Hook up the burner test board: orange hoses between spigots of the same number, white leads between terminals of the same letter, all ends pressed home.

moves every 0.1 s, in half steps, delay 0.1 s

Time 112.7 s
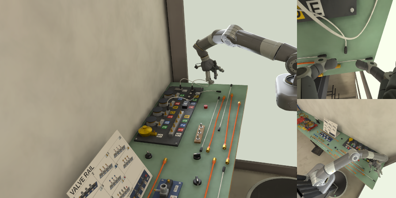C527 R591732745531595493548490587044t500466658i530625656m500533660r470622659e604629666

hold
R508530497t500506500m500495500r500502498
R517560493
R523572491500498500500t500506500m500495500
R523568494t500504500m500495500r500503497
R521560495m500495500
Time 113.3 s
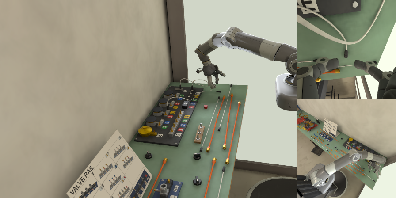C527 R595745744532595493547490588033t500471658i530625656m500528660r470621660e604635667

R518548498t500503500m500495500
R511532498t500503499m500495499
R505516497t500503499m500495499
R502506499t500503500m500495500
Rt500503500m500495500
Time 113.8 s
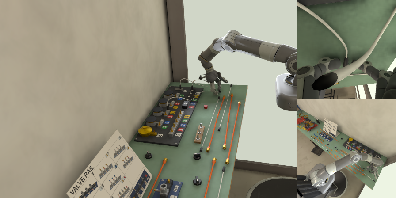C527 R598754743531595493547490588022t500475657i530625656m500520660r470621660e604638668

R503504501t500503501m500495501
Rt500503500m500495500
Rt500503501m500495500
Rt500504501m500495500
Rt500504501m500495500
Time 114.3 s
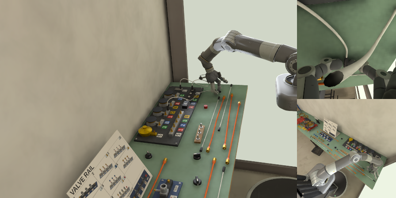C527 R598754743531595494547491588011t500479657i530625656m500513660r470621660e604637668

Rt500504501m500495500
Rt500504501m500499500
Rt500500499i500499501m500497498
Rt500502498i500494505m500493496r500501499
R503494501t500505497i500493506m500488493r500497502
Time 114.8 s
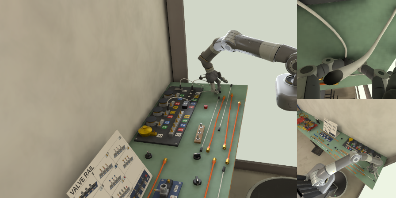C527 R598754743531595494547490588006t500482657i530625657m500511660r470621660e604638668

R501480502t500508496i500493506m500486491r500494505
R500462500t500507496i500492506m500489493r500493505
R499448498t500505498i500492506m500492496r500495504
R493434497504502502500i500492506m500493496r500495503
R487424495508504504500i500492505r500494504
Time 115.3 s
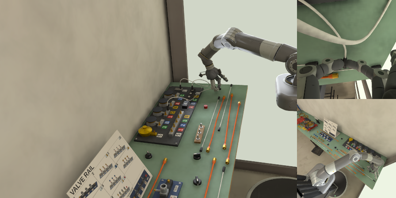C527 R598745743531595494547490588005t500481658i530613666m500510660r470611668e604629665

R484416491520506511500i500492505m500493496
R485416489532512519500i500492505m500492496r500495503
R484416487537514526500i500492505
R485422488538514527500
R482428488538514527500m500493496r500497501
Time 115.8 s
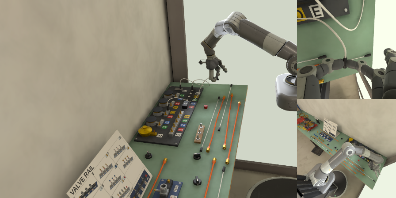C527 R593723741515597517558478578005t500481658i530601674m500510660r470604672e605600646

R479434487538514527500i500499500m500491495
R468446485537512530500t500506497m500490494r500497501
R458460485537512530500t500507496m500489493r500496502
R448484484537512530500t500507497i500497501m500490494r500495502
R441506484536512531500t500507496m500488493r500495502
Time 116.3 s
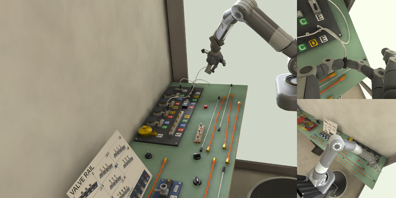C527 R584708738492586550575472560005t500481658i530599675m500510660r470599674e610584629

R439518486536510531500t500508495i500496501m500486492
R439524486536510531500t500509495m500485491e481520504
R437528485535510534500e463538503
R430530482535508534500e449556503
R430536482535508534500
